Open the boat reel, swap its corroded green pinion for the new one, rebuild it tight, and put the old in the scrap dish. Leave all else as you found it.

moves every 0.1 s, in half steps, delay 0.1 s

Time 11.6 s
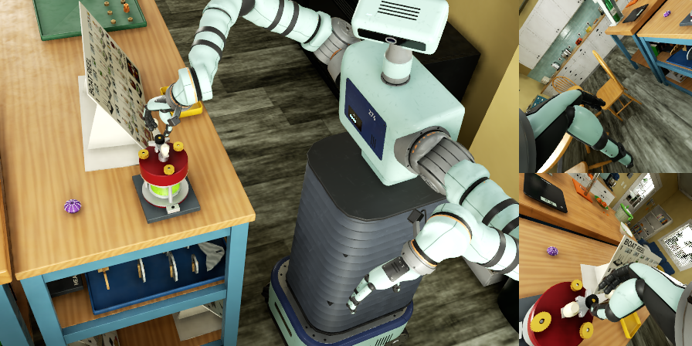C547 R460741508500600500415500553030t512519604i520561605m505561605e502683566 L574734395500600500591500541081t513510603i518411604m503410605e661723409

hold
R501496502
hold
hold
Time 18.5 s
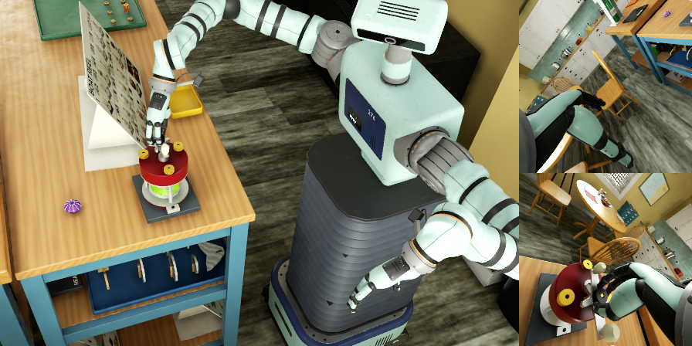C547 R460749511501600501447501415024t512523604i522559605m504559605e497702599 L574734395500600500591500541081t513510603i518411604m503410605e661723408

R502498499500618500500t500497500i499500500m501500500
R501496497501618502500i498500500m501499500
R500494500501616502500t500498501
R501494502501614502500t501501501i498497500m500498500
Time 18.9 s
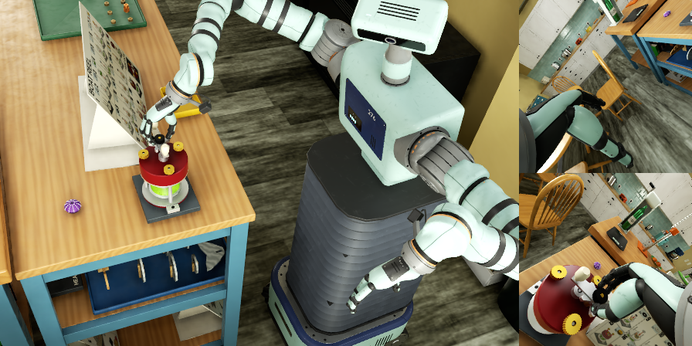C547 R460750510501600499401501488026t512520604i521559605m505559605e498691584 L574734395500600500591500541081t513510603i518411604m503410605e661723408

R503496501502598504500t501503501i499495500m500496501
R503496501504570503500t500504500
R502496504503512501500t500505499i500498499m500498499
R502496504502454499500t501516495i499492498m500493497
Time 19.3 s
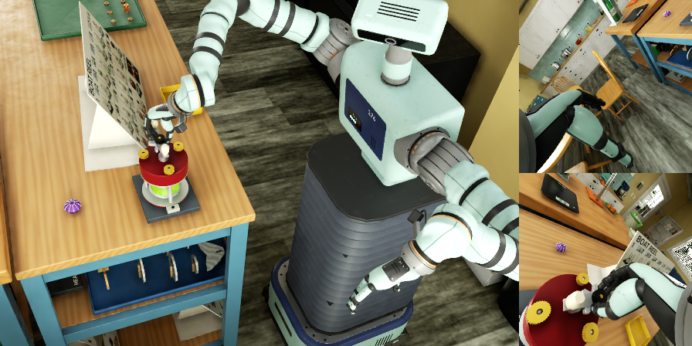C547 R460749510500600499412500547022t513522605i520556606m505557606e500686570 L574734395500600500591500541081t513510603i518411604m503410605e661723408

R503496505499414498500t502522492i498489496m500490495
R503496505499392498500t503527488i498486495m500487494
R501496506500384500500i498486495m499487494e493546599
R501496506500384500500t502526488i498485495m499485494
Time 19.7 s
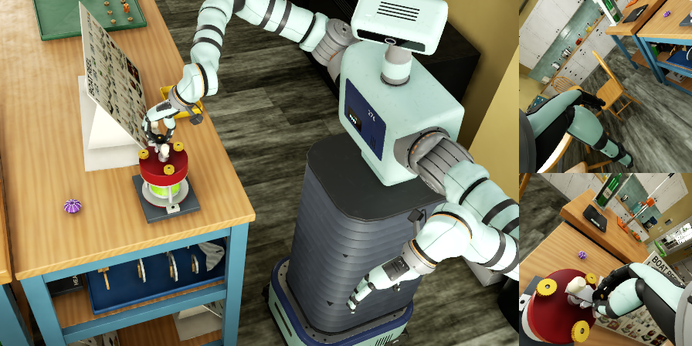C547 R460750510501600500402501481016t514527603i520555605m505556604e497695591 L574734395500600500591500541081t513510603i518411604m503410605e661723408

R500496504500384500500t501525489m499486495
R500496504497382499500t500522491i498487496m500487495
R498496505497382499500t499518493i498489497m501490496
R497496504497386499500t499512496i499493498m501494498
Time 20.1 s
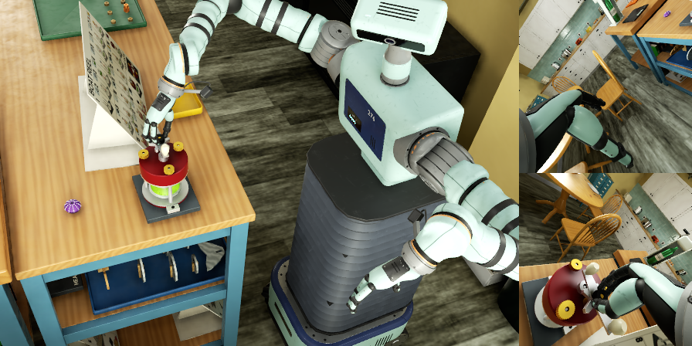C547 R460749511500600501444501417015t515527604i520554605m504555605e497703600 L574734395500600500591500541081t513510603i518411604m503410605e661724408

R499496503497402499500t500504499i500497499m500498499
R501496502497426499500t500500499i500500499m499500500
R501496502497458499500t500499500i500501500m499501500
Rt500499500i500501500m499502500
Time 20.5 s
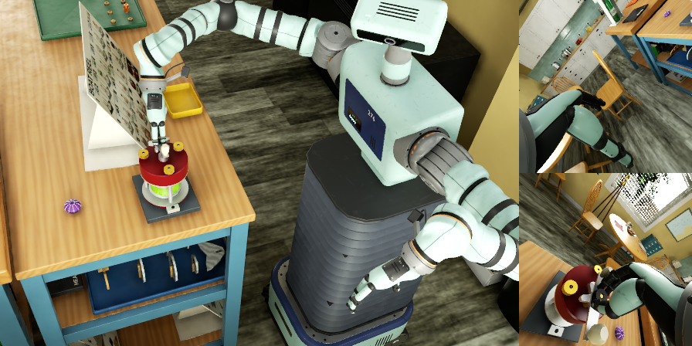C547 R459749511500600500513500401018t515526604i521556605m505556605e494713594 L574734395500600500591500541081t513510603i518411604m503410605e661724408

Rt499499500i500502500m500503500
Rt499498500i500502500
R501498502500504500500m500501500
R501498502502530499500t499497500
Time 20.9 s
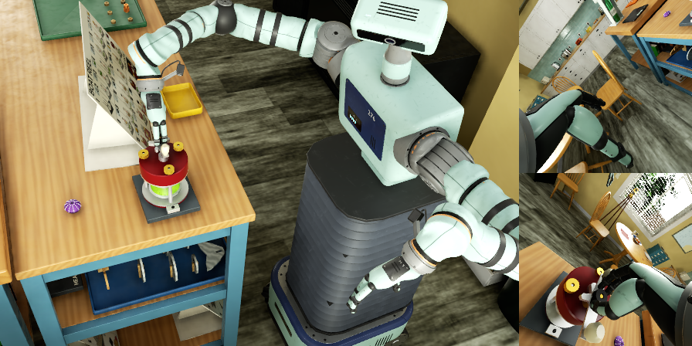C547 R459749511500600499519499402022t515524604i521558605m504559605e494714593 L574734395500600500591500541081t513510603i518411604m503410605e661724408

R502498504502560499500m501500500
R504496503501586502500t499497500
R504496503501606502500t499498501
R505496502498614501500e513436500
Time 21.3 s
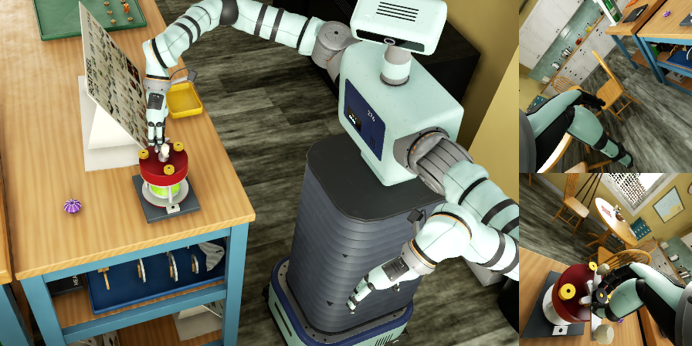C547 R459749511500600501477501403025t514521604i521559605m505559605e496709599 L574734395500600500591500541081t513510603i518411604m503410605e661724408

R504498500497616499500
R502498499498618501500t499500500
R500498500501618502500
R498496501501618502500i499500500
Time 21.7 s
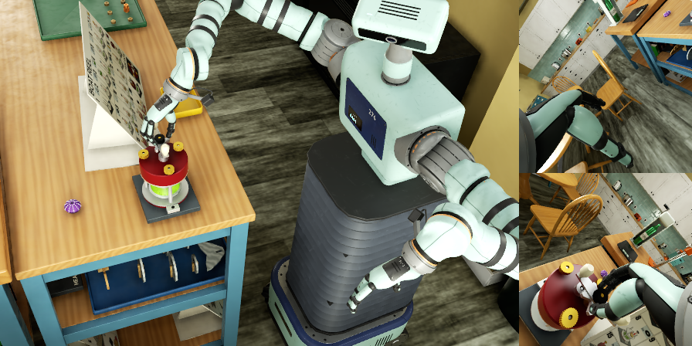C547 R460750511501600500406501466027t513520605i521559605m505560605e498693589 L574734395500600500591500541081t513510603i518411604m503410605e661723408

R500494500501614502500t500503500i499497500m500497500e514452389
R501494502503598501500i499499500m500499500
R501494502503570501500t501512497i499495499m500495498
R504496503501512502500t500503500i500497500m500497500
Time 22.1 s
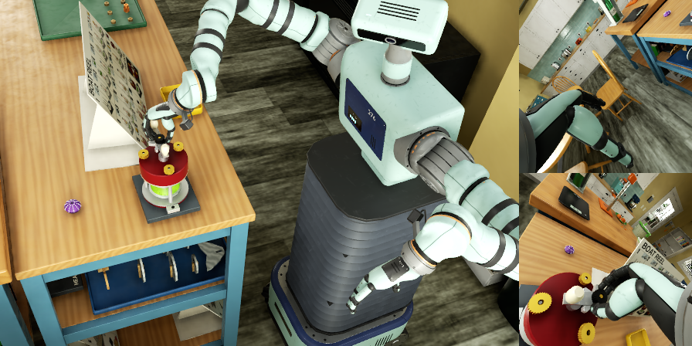C547 R460749510500600499409500542023t513522605i520557605m505558605e501685570 L574734395500600500591500541081t513510603i518411604m503410605e661723408

R502498504500454500500t501509498i500496499m500496499
R501498506501416497500t502518494i499491497m500491497
R501498506499394498500t502526490i499487496m500488495
R500498504500384500500t502524490
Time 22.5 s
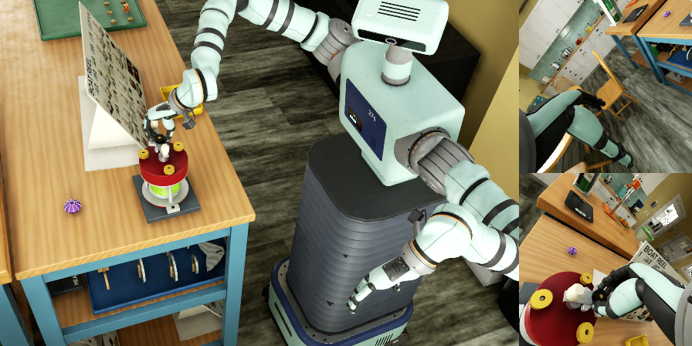C547 R460749510501600500400501504017t514526604i520556605m505555604e498691585 L574734395500600500591500541081t513510603i518411604m503410605e661723408

R502498504500382500500t501525490i498486496m499488496
R501498502500382500500t501524490m499489496
R499498503499382498500t501520492i498487496
R499498503499384498500t501517494i499490497m500492497
